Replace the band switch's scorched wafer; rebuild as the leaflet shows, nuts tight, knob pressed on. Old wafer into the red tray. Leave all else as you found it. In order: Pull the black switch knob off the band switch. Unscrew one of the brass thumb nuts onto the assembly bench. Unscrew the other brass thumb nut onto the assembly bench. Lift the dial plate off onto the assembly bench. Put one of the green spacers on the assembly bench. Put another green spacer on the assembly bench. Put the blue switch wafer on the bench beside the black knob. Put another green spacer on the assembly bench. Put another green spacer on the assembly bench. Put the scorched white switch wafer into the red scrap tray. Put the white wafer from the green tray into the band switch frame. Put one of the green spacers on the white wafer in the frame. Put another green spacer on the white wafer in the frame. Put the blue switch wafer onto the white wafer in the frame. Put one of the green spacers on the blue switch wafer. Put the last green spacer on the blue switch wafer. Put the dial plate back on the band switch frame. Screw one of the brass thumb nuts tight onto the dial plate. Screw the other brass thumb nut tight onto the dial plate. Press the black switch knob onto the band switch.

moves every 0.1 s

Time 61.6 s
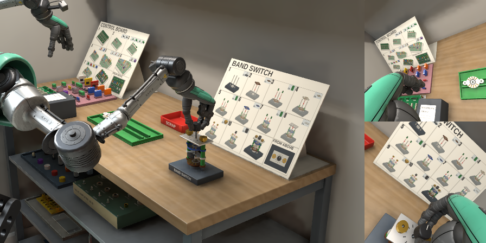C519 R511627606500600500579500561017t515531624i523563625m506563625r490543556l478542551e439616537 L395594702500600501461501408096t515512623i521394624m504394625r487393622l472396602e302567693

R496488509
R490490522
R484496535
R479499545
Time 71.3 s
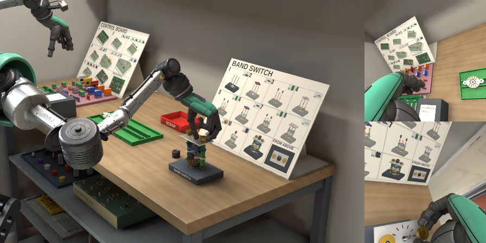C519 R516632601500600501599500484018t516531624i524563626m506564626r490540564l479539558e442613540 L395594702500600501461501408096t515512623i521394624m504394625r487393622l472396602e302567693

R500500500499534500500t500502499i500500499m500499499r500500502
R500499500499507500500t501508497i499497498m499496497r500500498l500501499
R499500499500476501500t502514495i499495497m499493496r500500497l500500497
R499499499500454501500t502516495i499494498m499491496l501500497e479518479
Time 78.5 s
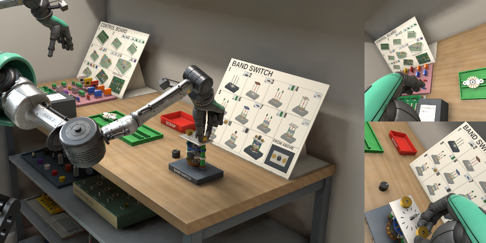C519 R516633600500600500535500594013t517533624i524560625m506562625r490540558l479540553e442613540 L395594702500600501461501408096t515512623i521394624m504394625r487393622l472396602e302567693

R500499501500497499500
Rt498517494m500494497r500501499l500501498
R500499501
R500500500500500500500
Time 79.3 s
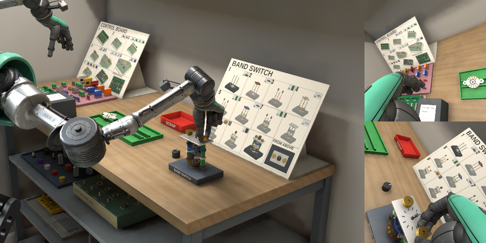C519 R516633600501600501529498596013t516533624i524560625m506562625r490542556l478542550e442614540 L394594702500600501461501408096t515512623i521394624m504394625r487393622l472396602e302567693

R500499501499508501500t499506498i500498499m500497499r500501500
R500499501499527501500t501500500i500501500m500500499r500499500
R500499501498547501500t501499500m500501500r500499500
R499499501499558500500t501499500i500502500m500502500
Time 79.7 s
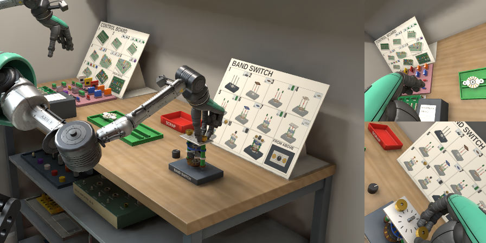C519 R516633600500600501553500585016t516531624i524561624m506563625r490542556l478542550e438616537 L395594702500600501461501408096t515512623i521394624m504394625r487393622l472396602e302567693

R500500501499560499500t500499500i500503500m500502500e494496492
R500500501499559500500t500498500i500503500m500503500
R500500501500560500500t498502500i500500501m500497500r500499510l501497509
R501500501499560500500i500498501m500495500
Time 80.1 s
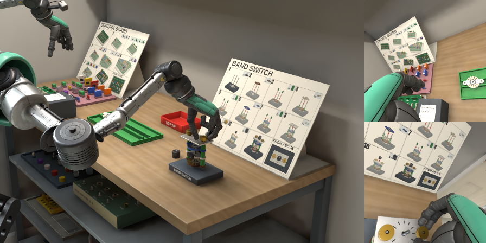C519 R516632600500600501600500506020t516530624i524564625m506565625r490541558l478541552e439613537 L394594702500600501461501408096t515512623i521394624m504394625r487393622l472396602e302567693

R501500500499556500500e526477525
R501500500499534500500t500503499i500500499m500499499
R499500500499507500500t502510497i499497498m499496497r500500498l500501499
R499500499499476501500t503516495i499495498m499493496r500500497l501500497
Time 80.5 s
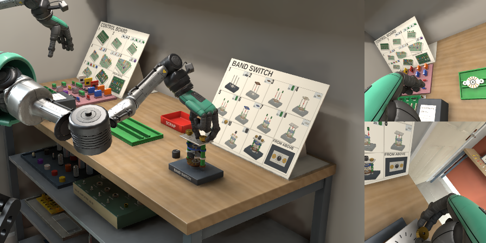C519 R516632601500600501591500458016t514532624i524562624m506564625r490541566l479539559e445607543 L395594703500600501461501408096t515512623i521394624m504394625r487393622l472396602e302567693

R499500499500454500500t502509498i499498500m500496498
R499499499500443500500t501507498m500496499r500500497l501500497e476519478
R499499499500440500500t499508498i500498500m500496499r500500497
R500499499501440500500t498509497i500496498m500494498l500500498
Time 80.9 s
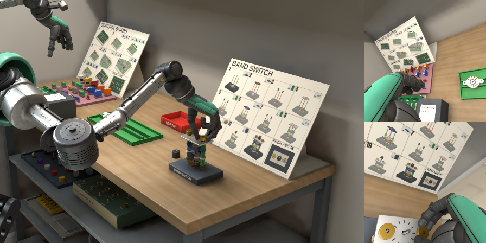C519 R516632600499600499596501529014t517534624i523562625m506563625r490540562l479539555e438614536 L394594702500600501461501408096t515512623i521394624m504394625r487393622l472396602e302567693

R500499498501440500500t498511496i499494498m500493497r500500497l500500498e499503500
R500499499501440499500t498513496m500493497l500500498
R501499499501444499500t499510497i499496499m500494498
R501499499502465500500t500503499i500499499m500498499r500500501l500500501
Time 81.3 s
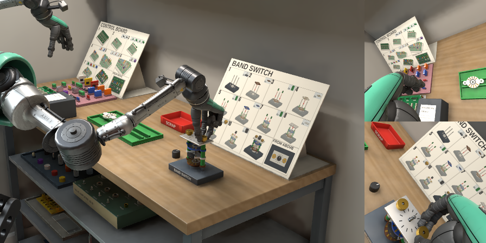C519 R516633600500600499543501590013t517534624i523561624m506562625r490540559l479539553e440614538 L394594702500600501461501408096t515512623i521394624m504394625r487393622l472396602e302567693

R501499500501492500500t500499500i501501500m500501500
R500499500500523500500t499499500i500501500m500502500
R499499500500546500500t499498500i500502500m500503500
R499499501500557500500t499498500i500503500m500503500e486503486
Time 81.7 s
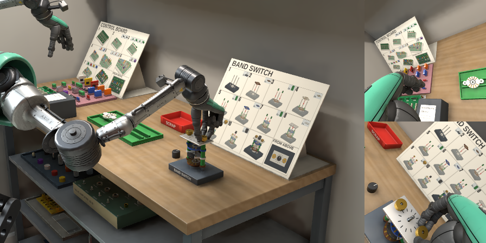C519 R516633600500600499562500579017t517532624i524563624m506565625r490540560l479539555e438615537 L395594702500600501461501408096t515512623i521394624m504394625r487393622l472396602e302567693

R499500502500559500500t500498500i500503500
R500500502500560500500
R501500501500560500500t498502500i500500501m500498500r500500506l500500505e515484510
R502500501500560500500t498503500i500498501m500496500
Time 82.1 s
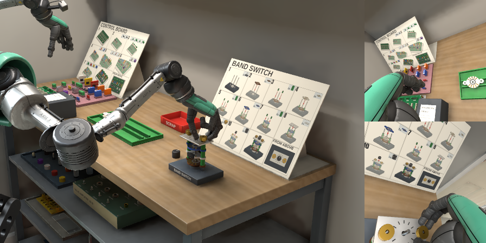C519 R516632600500600500600500505021t517530624i524566625m506566625r490540561l479539555e439612536 L394594702500600501461501408096t515512623i521394624m504394625r487393622l472396602e302567693

R501500501499556500500
R501499500499534500500t499499500i500495500m500496500
R500499499499507500500t500504499i500499499m500499499
R499500499500477501500t501511497i499496498m500496498r500500497l500500498e489506487
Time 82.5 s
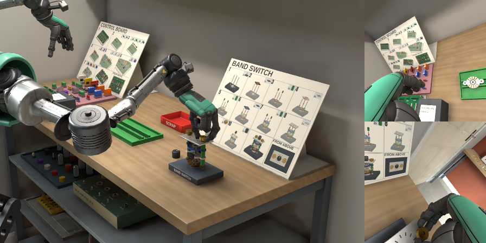C519 R516632601501600500591499458017t515531624i524562625m506563625r490540566l478539559e445607543 L395594703500600501461501408096t515512623i521394624m504394625r487393622l472396602e302567693

R498500499500454501500t502518494i499494498m500494497l501500497
R498499498500442500500i499494498m500493497
R499499498500440500500t500515495i499493498m500492497r500500497l501501497
R500499499501440500500r500500497e490509493
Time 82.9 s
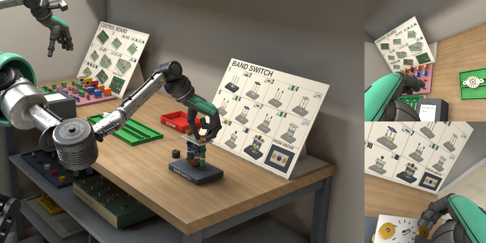C519 R516632600499600499596501529013t517534623i524562625m506563625r490540563l479540556e438614535 L394594702500600501461501408096t515512623i521394624m504394625r487393622l472396602e302567693

R501499499501440500500t499514495l500500498
R501499498501440500500r500500497l500500498
R501499499501444499500t499511497i499495499m500494498
R501499499502465499500t500504499i500498499m500498499r500501500l500501500
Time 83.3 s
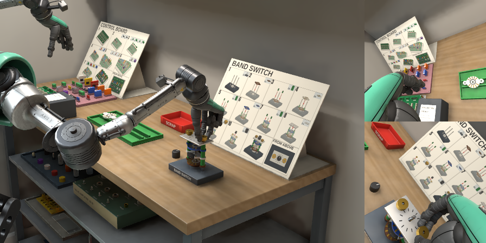C519 R516633600500600499543501590013t517534624i523561624m507562624r491540559l479540554e440614538 L394594702500600501461501408096t515512623i521394624m504394625r487393622l472396602e302567693

R501499500501492500500t500499500i500501500m500501500r500500502l500500501
R500499500500523501500i500502500m500502500e491501490
R500499500500546500500t499499500i500502500m500502500
R499500501500557500500t500499500i500503500m500503500
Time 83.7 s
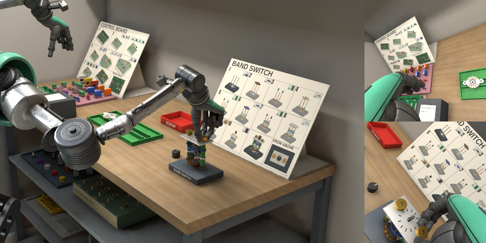C519 R516633600500600499562501579017t517532624i524563625m507565625r491540561l479540555e438614536 L395594702500600501461501408096t515512623i521394624m504394625r487393622l472396602e302567693

R499500502500559500500t500498500
R500500502500559500500m500501500e506499506
R501500501500560500500t498502501i500500501m500498501r499500505l500499505
R501499501500560500500i500498501m500496501
